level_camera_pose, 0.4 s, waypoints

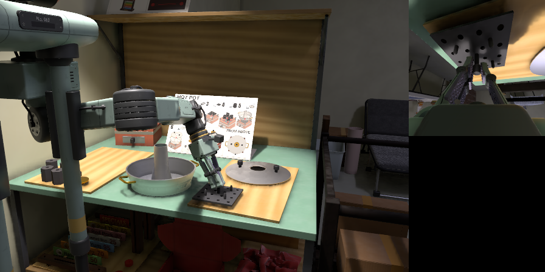R 49 414 1014, 40 87 -29, 59 0 81, 15. Base. Camera 1242, 0 25 97, 100 -1 0
R512604503540587471559500581015 B500500500

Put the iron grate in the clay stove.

R501579524546587479542500591007
